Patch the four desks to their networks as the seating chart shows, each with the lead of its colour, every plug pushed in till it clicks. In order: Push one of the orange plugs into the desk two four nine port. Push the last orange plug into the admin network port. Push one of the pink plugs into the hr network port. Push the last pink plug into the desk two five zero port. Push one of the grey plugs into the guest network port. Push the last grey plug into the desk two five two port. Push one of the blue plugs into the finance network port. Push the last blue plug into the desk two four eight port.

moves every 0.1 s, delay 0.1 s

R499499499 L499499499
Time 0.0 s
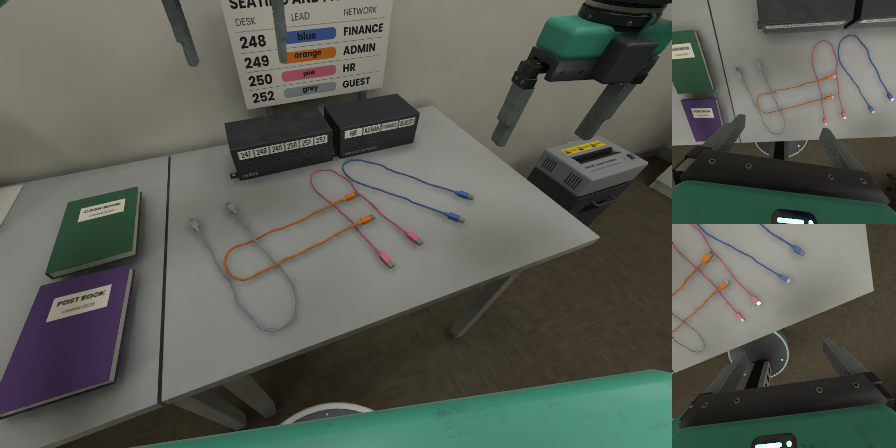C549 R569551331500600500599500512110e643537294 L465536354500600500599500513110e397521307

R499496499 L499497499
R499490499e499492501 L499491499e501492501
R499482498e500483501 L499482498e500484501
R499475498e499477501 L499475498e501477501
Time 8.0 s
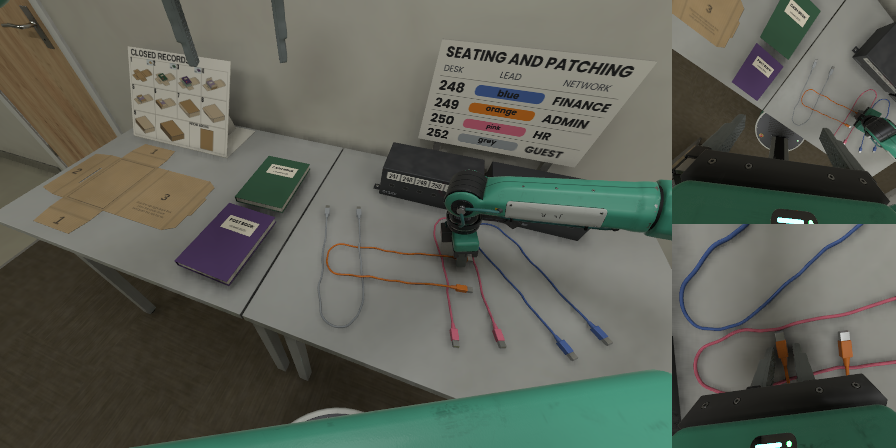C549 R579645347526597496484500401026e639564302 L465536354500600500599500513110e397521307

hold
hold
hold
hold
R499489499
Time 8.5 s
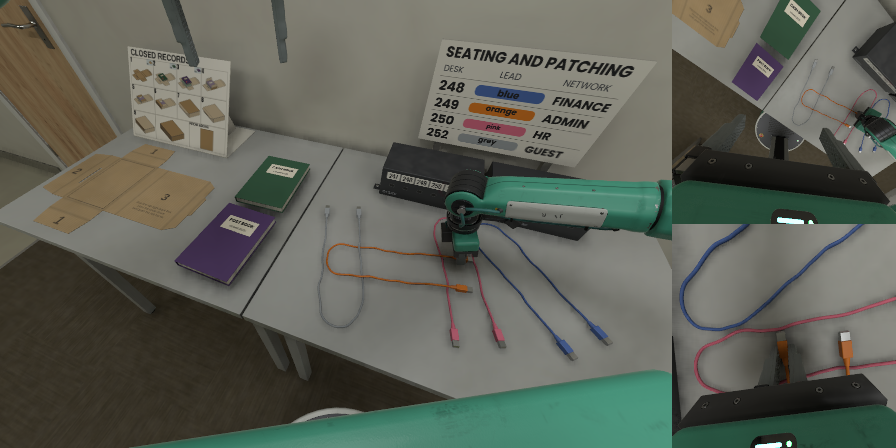C549 R579645347526597496484500401013e639564302 L465536354500600500599500513110e397521307

R499476500500498500500
R494465506500489500500e500485502
R488463512500477500500e494483508
R480473520500467500500
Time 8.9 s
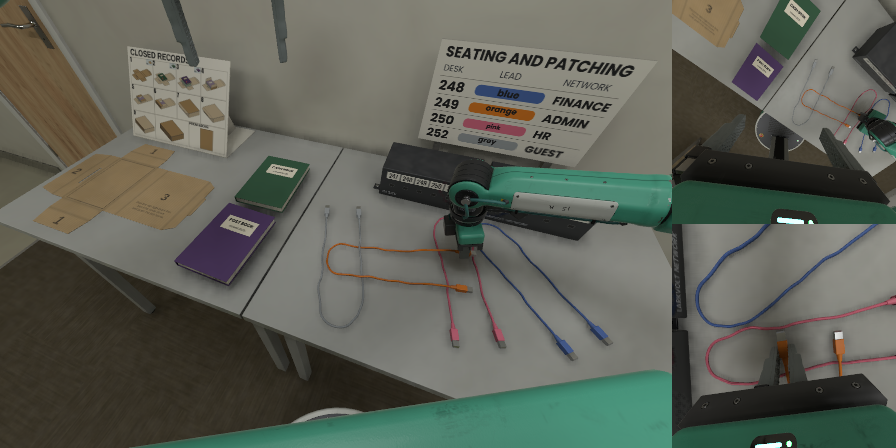C549 R578637348525597498490500400013e640560301 L465536354500600500599500513110e397521307

R474486527500461500500
R471496530501459500500
R470499530501459500500
R470501530501458500500
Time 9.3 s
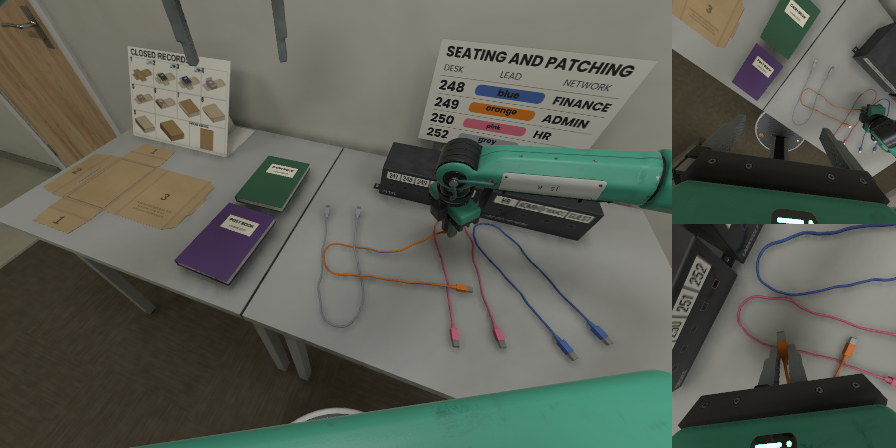C549 R568630359523597510542500409013e634557308 L465536354500600500599500513110e397521307

R471502530501459500500e481498517
R474505532501461500500e484499515
R478507535501465501500e483502514
R490510531500478501500
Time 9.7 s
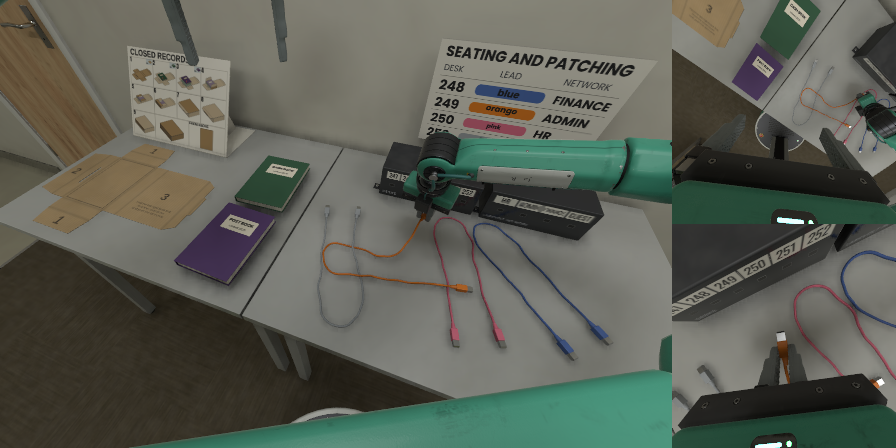C549 R557631372514597522586500448013e627556315 L465536354500600500599500513110e397521307

R501509525
R505505517
R504501510501500500500
R502499504
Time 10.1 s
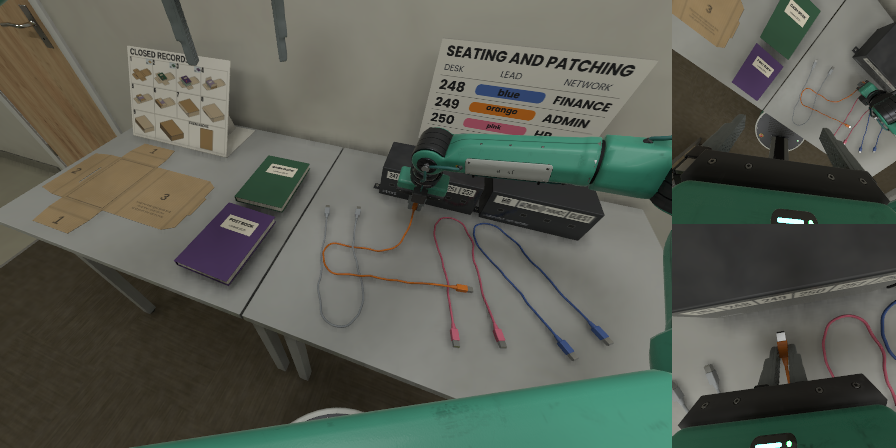C549 R555635383508597524594500466013e623558318 L465536354500600500599500513110e397521307

R501499501
R500499500
hold
hold
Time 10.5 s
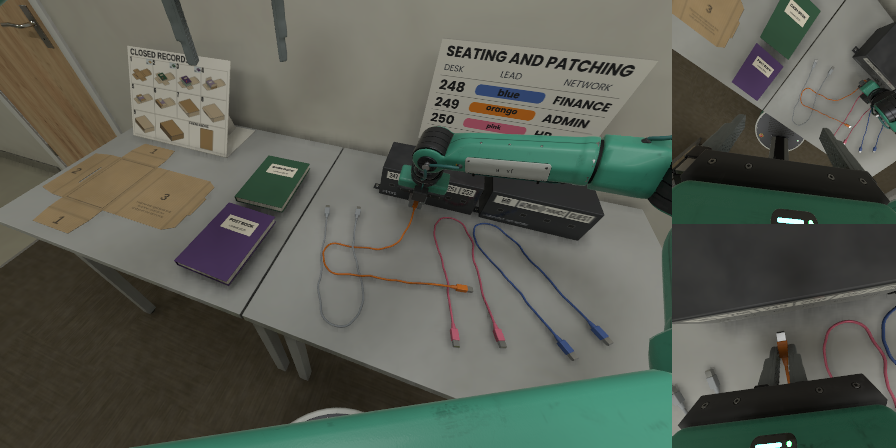C549 R556635385508597524594501466013e623558318 L465536354500600500599500513110e397521307

R503499505
R506499511
R506499512500501499500
R504499510
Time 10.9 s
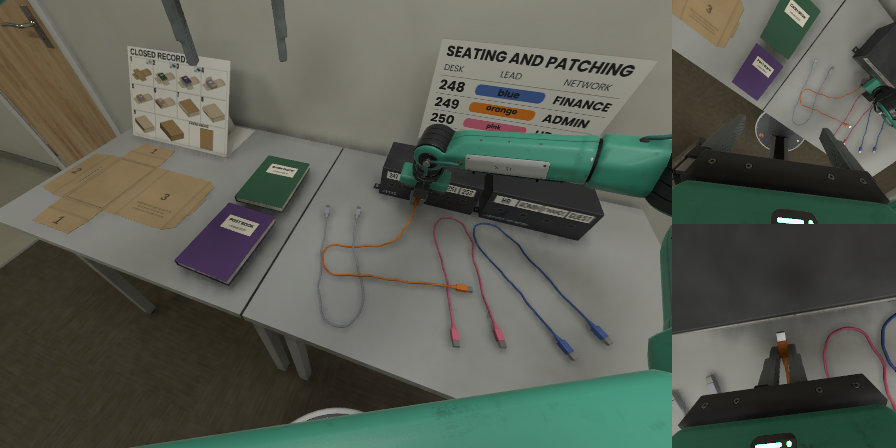C549 R557635388508597524594500466013e623558318 L465536354500600500599500513110e397521307

R502499507
R502498505
R502498504
R502499505
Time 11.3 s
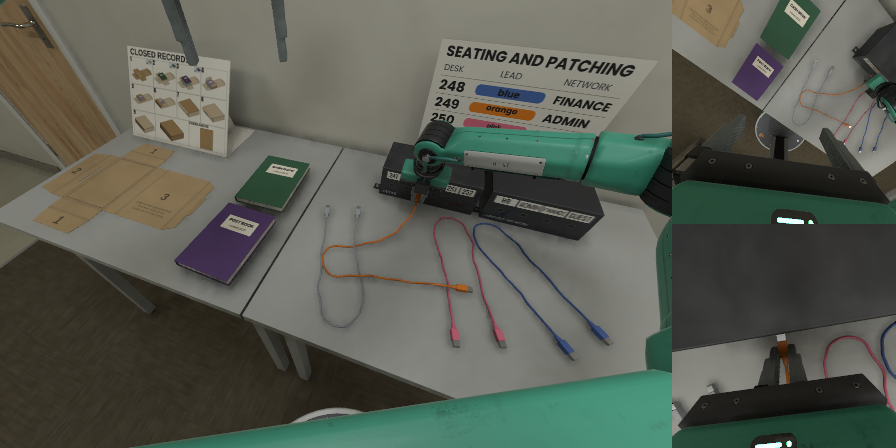C549 R559635391509597524594500465013e622558319 L465536354500600500599500513110e397521307

R501499505
R502500506
R502500506
R503500507
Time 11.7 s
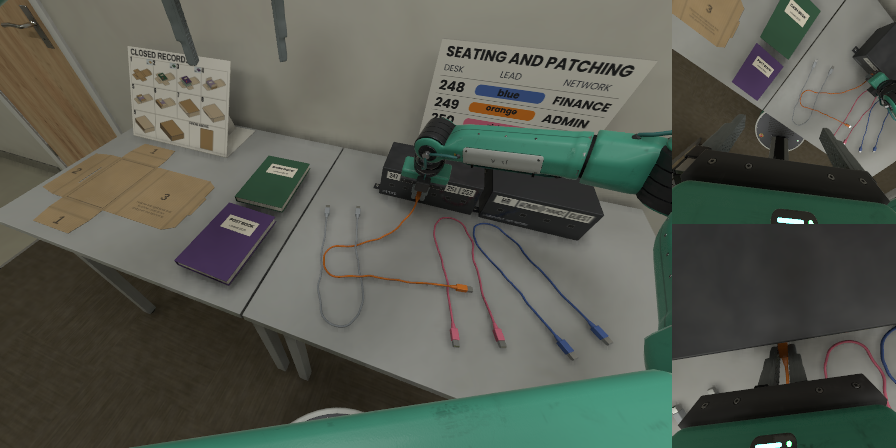C549 R560635393509597524594500465013e621559320 L465536354500600500599500513110e397521307

R503500509
R504500509
R503500507
hold
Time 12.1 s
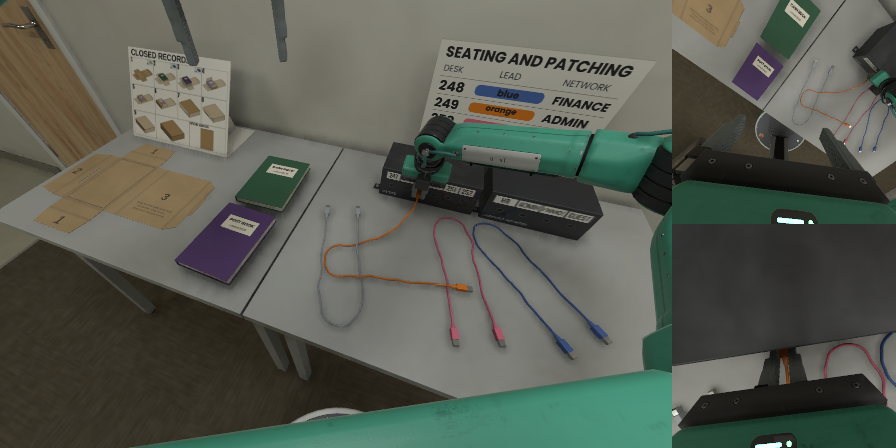C549 R560635395509597523594499465013e620559321 L465536354500600500599500513110e397521308

hold
hold
R501500502
R499500497
hold
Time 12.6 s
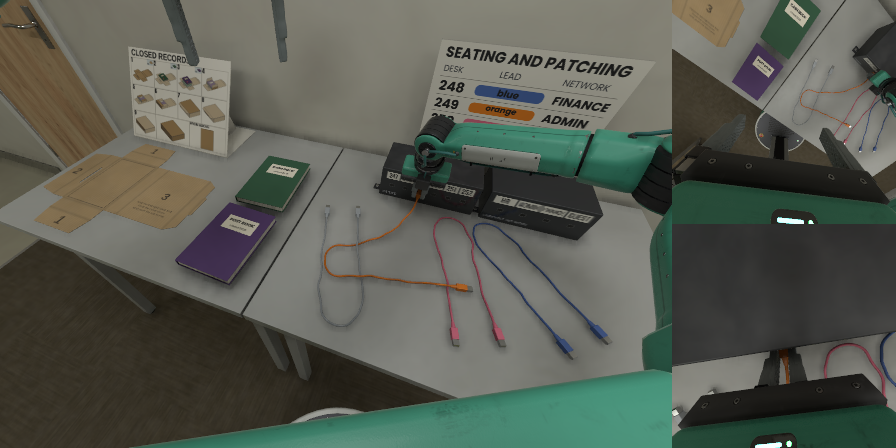C549 R560635395509597523594499465013e620559321 L465536354500600500599500513110e397521308

hold
R499499497
hold
R499498499500500500500
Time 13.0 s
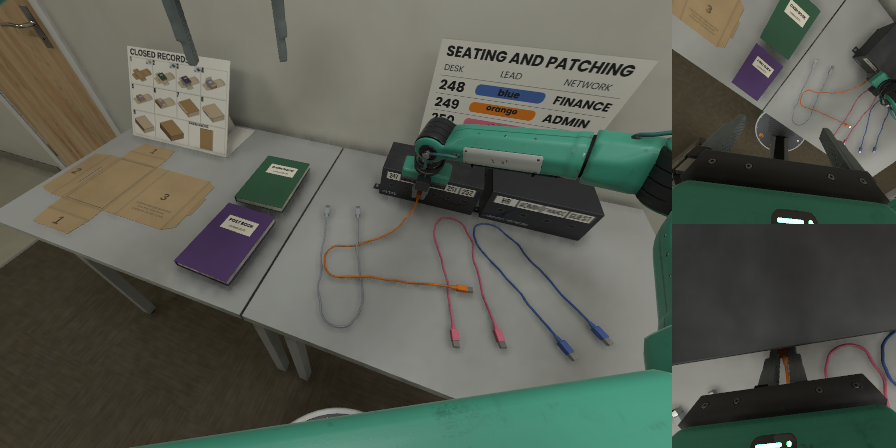C549 R560635394510596525594500465013e621559319 L465536354500600500599500513110e397521307

hold
hold
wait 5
R499499499500500500514
hold
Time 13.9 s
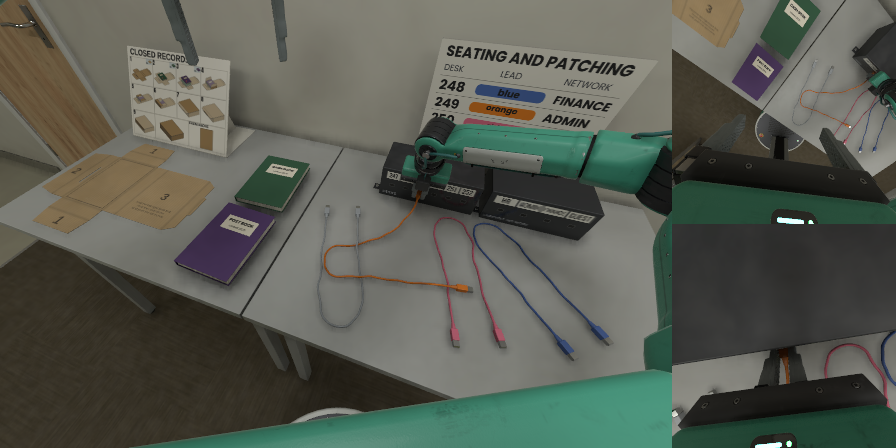C549 R560635394510596525594500465014e621559319 L465536354500600500599500513110e397521307

hold
R499493496
R498485491
R499480479500502500500
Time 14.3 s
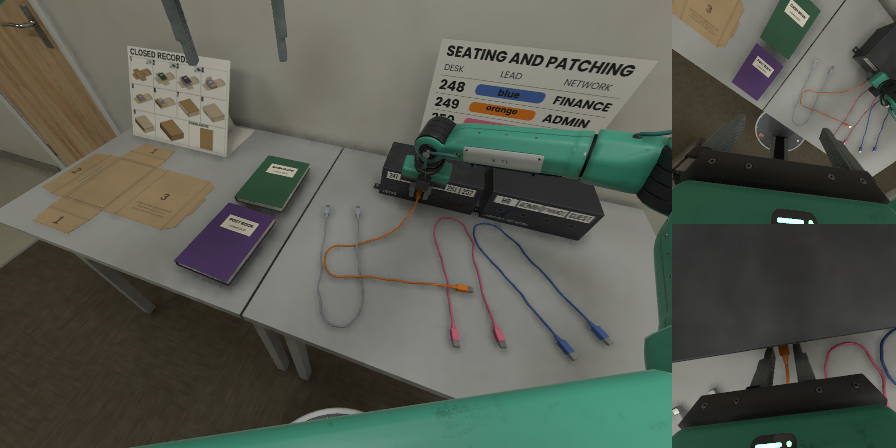C549 R560633393509596525594500465027e621558319 L465536354500600500599500513110e397521307

R501482464499504500500
R505488454499513500500
R507495451500526500500
R507499451500535500500
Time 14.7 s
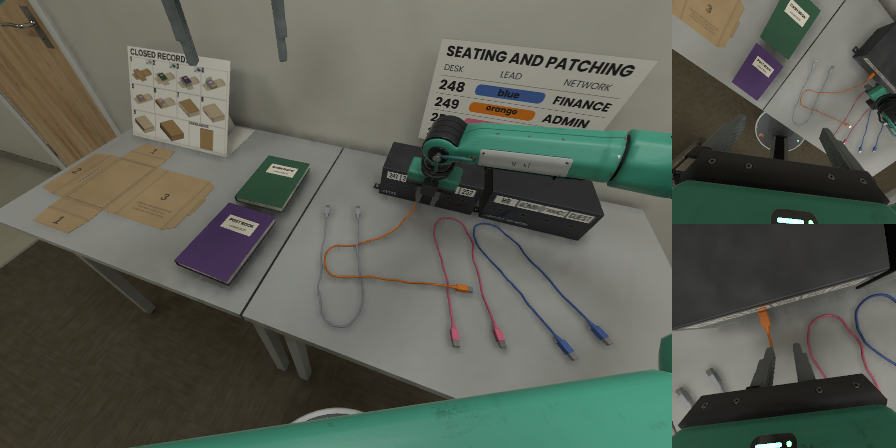C549 R561627378512597523588500453027e627556315 L465536354500600500599500513110e397521307

R507500452499538500500e509500492
R508500451499538500500e507500493
R508500451499538500500e508502492
R507500450499539500500e508504492
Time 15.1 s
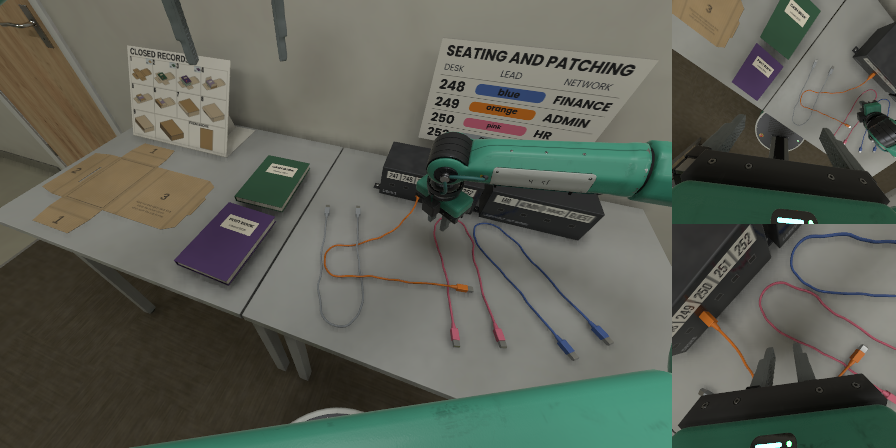C549 R564627359522597514552500414027e632555310 L465536354500600500599500513110e397521307

R507500450499539500500e509505491
R506500449499538499500e510505490
R507501450499535499500e511504488
R506505457499526500500
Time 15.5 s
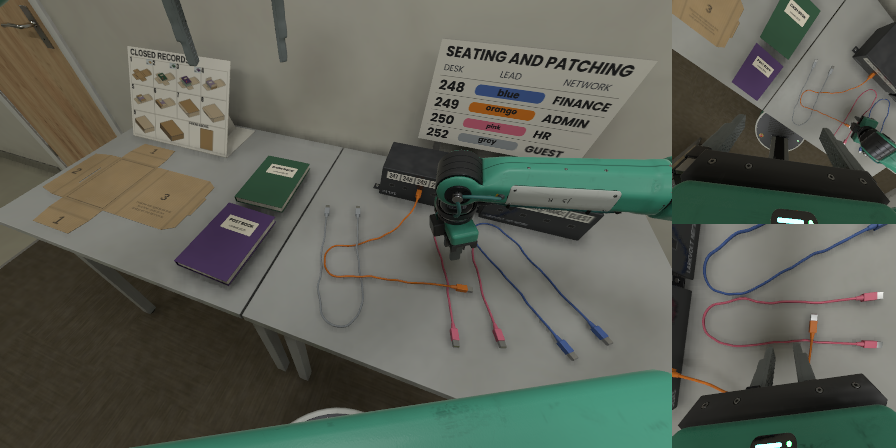C549 R566628338526597500499500400027e636557305 L465536354500600500599500513110e397521307

R506511469500513500500
R505512483500504500500
R503510492
R501506498
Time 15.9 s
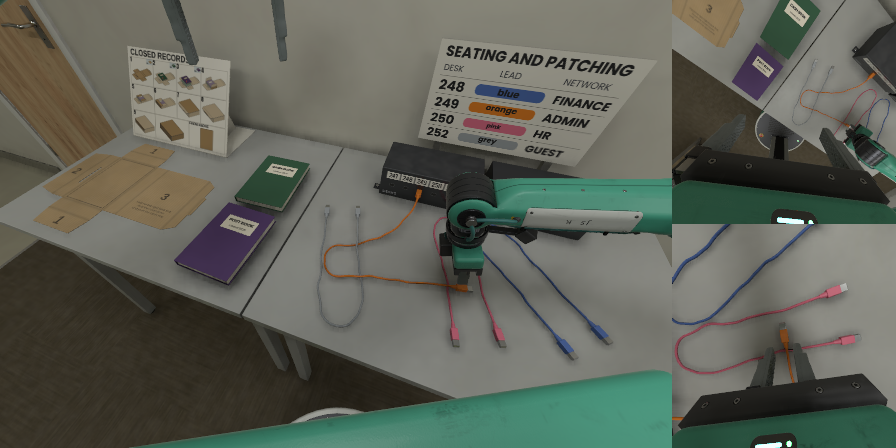C549 R569632328525597496482500402027e640559301 L465536354500600500599500513110e397521307

R500503499
hold
hold
R500501499
R501510499
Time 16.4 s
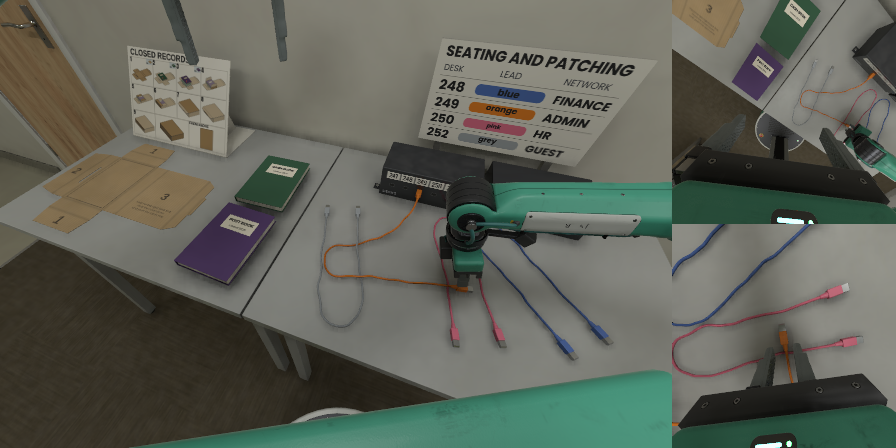C549 R569634327525597495482500402027e641560300 L465536354500600500599500513110e397521307

R502519498500499500500
R503522498
R504520498
R503514499
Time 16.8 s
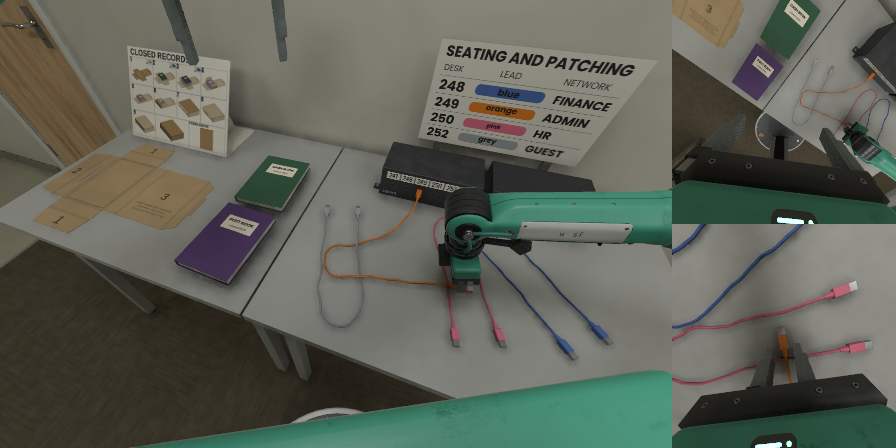C549 R571640327525597495483500402027e641563300 L465536354500600500599500513110e397521307

R502509499
R500503499
hold
R499500499500500500473
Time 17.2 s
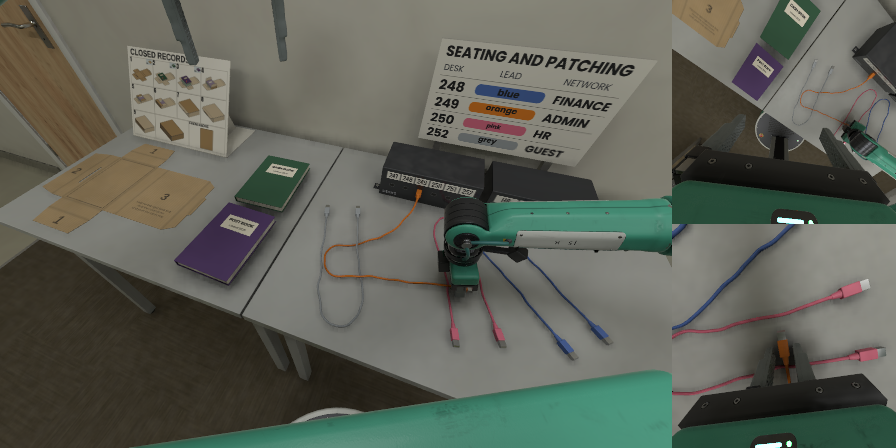C549 R572645327525597496483500401027e641565300 L465536354500600500599500513110e397521307

hold
hold
hold
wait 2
R500490498
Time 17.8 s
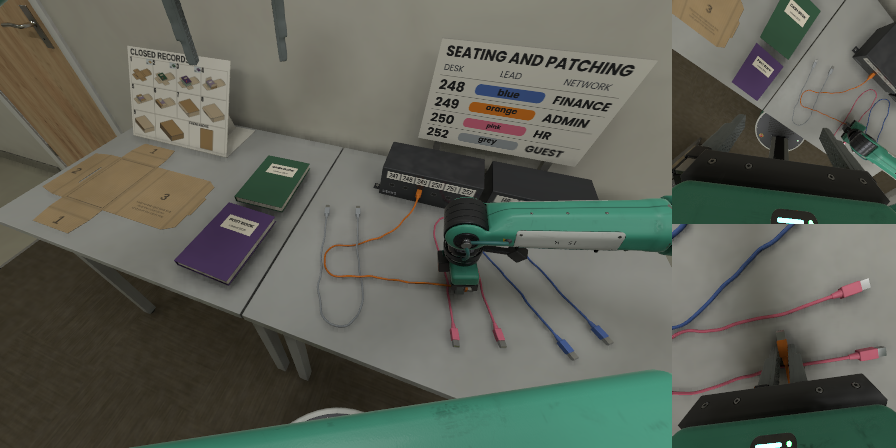C549 R572645327525597496483500401013e641565300 L465536354500600500599500513110e397521307

R501478499499499500500
R507466504500493500500
R515462509500485499500e510482487
R527472516500475499500
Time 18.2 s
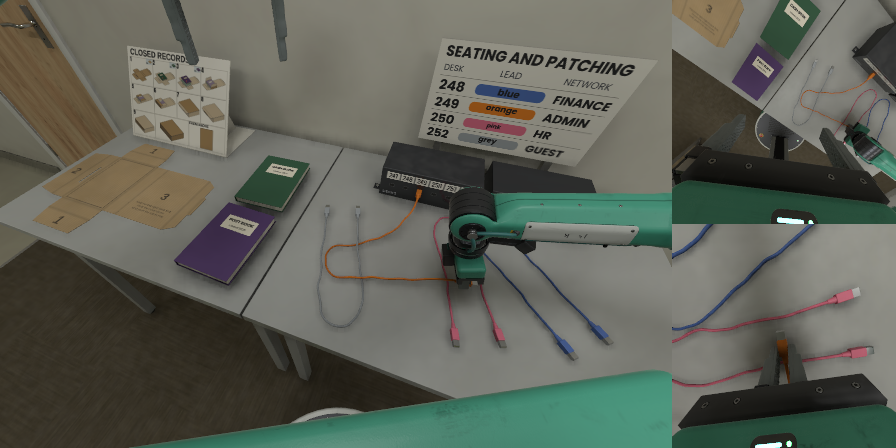C549 R573637328525597496487500401013e643562297 L465536354500600500599500513110e397521307

R536486522500468500500
R542497525501464500500
R543499525501463500500
R543500525501462499500
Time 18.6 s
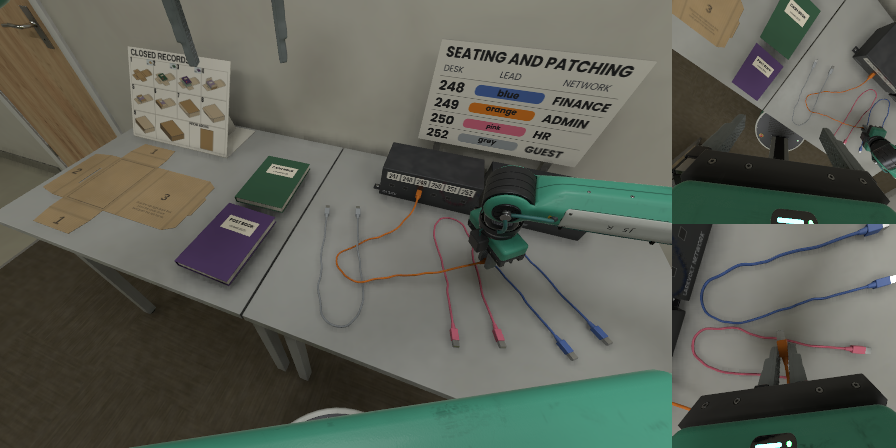C549 R587630336524597507529500404013e651558285 L465536354500600500599500513110e397521307

R541500525501463499500
R541501525501463500500
R541501526501463500500
R538505528501468500500
